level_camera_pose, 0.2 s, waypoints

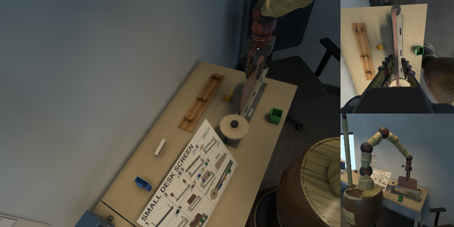R 245 678 658, 0 100 0, 85 0 -53, 26. Base. Camera 929, -14 80 58, 98 18 0
R561670414500600500585500447026 B500500500

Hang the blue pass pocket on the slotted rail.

R561669414500600500585500447026 B500499500
